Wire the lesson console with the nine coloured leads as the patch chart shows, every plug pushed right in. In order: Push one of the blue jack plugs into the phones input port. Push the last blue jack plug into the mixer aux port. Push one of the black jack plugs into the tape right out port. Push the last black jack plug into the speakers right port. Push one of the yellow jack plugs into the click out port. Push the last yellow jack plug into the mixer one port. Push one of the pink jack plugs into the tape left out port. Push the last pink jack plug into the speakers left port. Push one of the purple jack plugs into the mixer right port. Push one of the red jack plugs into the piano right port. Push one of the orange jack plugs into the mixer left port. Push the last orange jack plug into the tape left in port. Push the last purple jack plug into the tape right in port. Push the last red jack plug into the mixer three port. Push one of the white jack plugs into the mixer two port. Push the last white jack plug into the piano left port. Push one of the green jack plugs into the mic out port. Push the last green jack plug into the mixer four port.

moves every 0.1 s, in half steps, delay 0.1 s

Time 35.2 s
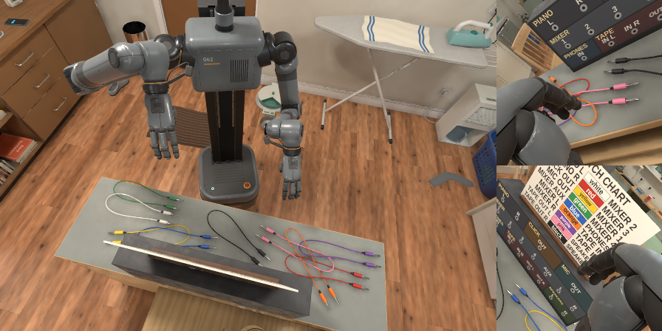C558 R448659370499600500512501401096t517487622i529606624m506607625r482607621e372654422 L542732373499600501488499599096t517513622i529394623m506393625r482393621e557731470

hold
B500500502
B500500509
B500500518
B500500529
R504500500 L504500500 B500500537
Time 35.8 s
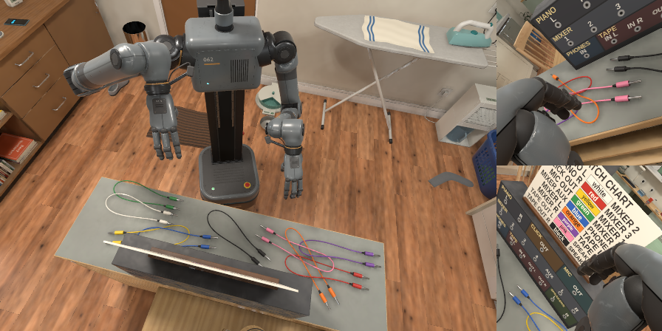C558 R452659369500600500515500401096t517487622i529606624m506607625r482607621e375654417 L545731375499600501485499599096t517513622i529394623m506393625r482393621e558731474

B500500545
B500500552
B500500559
R503498499 L501500503 B500500564
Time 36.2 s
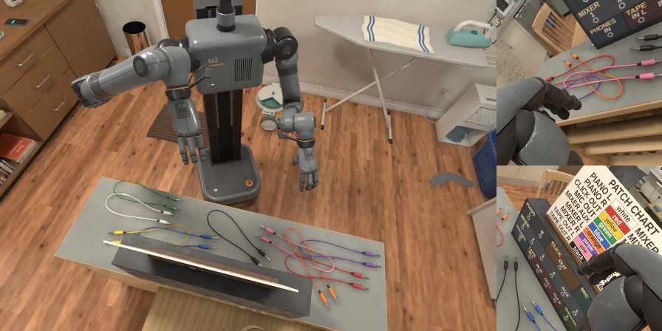C558 R470659367499600500529501404096t517487622i529606624m506607625r482607621e388654402 L562732385499600500471499596096t517513622i529394623m506393625r482393621e561731486

B500500570
R502500501 L502500501 B500500575
B500500579
L502500501 B500500581
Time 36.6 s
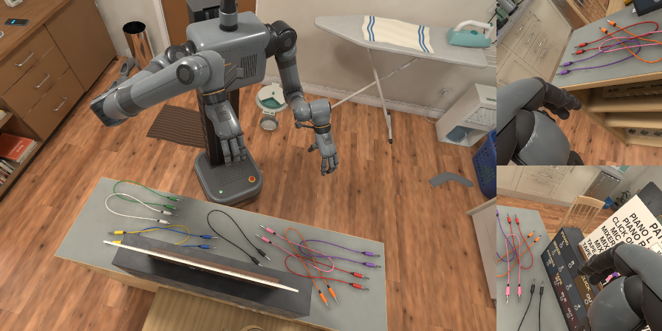C558 R494659367499600500546501411096t517487622i529606624m506607625r482607621e405654389 L581732402499600500454499589096t517513622i529394623m506393625r482393621e562731499

B500500583
B500500584
B500500584
B500500583
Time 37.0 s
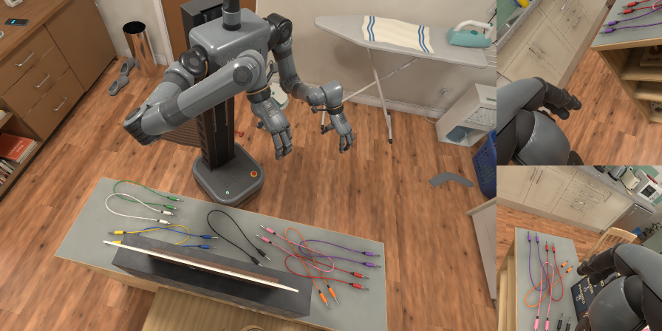C558 R529659376499600500568501427096t517487622i529606624m506607625r482607621e441654371 L603732434499600500432499573096t517513622i529394623m506393625r482393621e557731524

B500500580
B500500576
B500500572
B500500567
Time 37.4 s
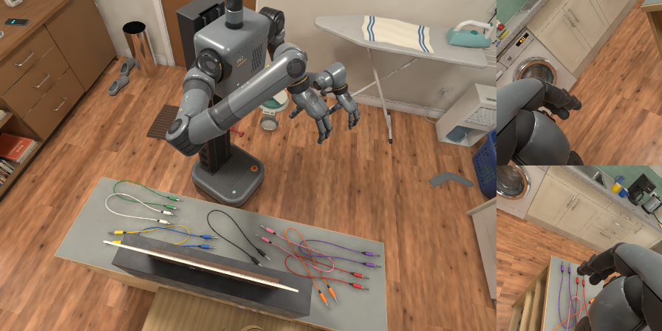C558 R553659389499600500582501443096t517487622i529606624m506607625r482607621e464654367 L614732461499600500418499557096t517513622i529394623m506393625r482393621e551731537

B500500561
B500500554
B500500547
L499498497 B500500538
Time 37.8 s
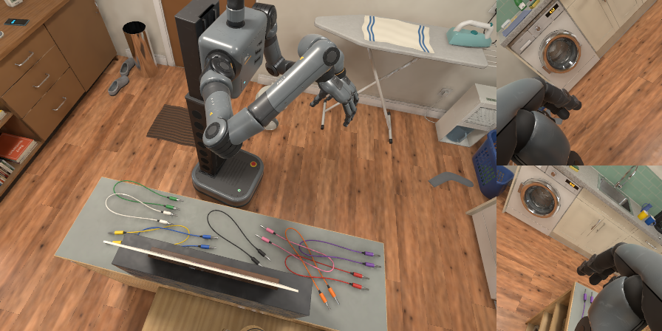C558 R573659406499600500592501461096t517487622i529606624m506607625r482607621e492654366 L618732489499600500408499539096t517513622i529394623m506393625r482393621e540731552

B500500530
B500500521
R497500498 L498500499 B500500513
R498500496 L499500497 B501500505
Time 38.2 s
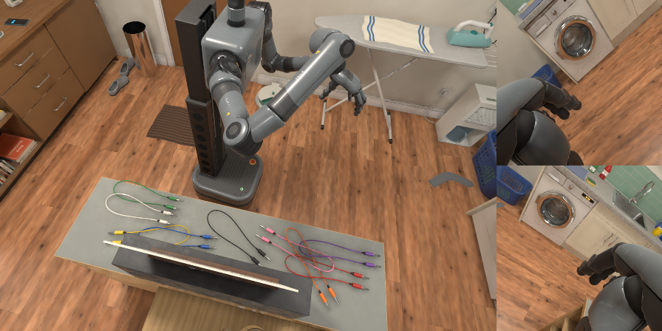C558 R580659414499600500595501469096t517487622i529606624m506607625r482607621e501654368 L618732500499600500405499532096t517513622i529394623m506393625r482393621e537731556

B507500500
B516500499
B527500499
B537500499
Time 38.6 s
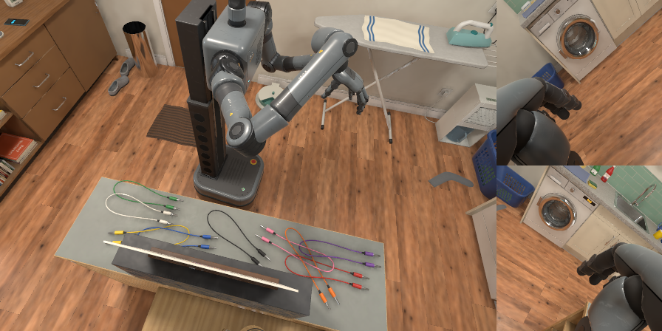C558 R584658413500600500595500469096t517487622i529606624m506607625r482607621e507654366 L622731499500600499405500531096t517513622i529394623m506393625r482393621e543731554

B546500499
R506502499 B553500500
B559500500
B563500500
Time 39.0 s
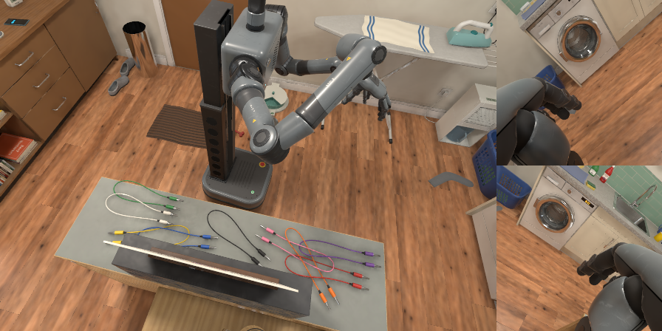C558 R604659407499600500595500469096t517487622i529606624m506607625r482607621e528654359 L642731493499600500405500531096t517513622i529394623m506393625r482393621e564731547

B567500499
B567500499
B567500500
B565500500
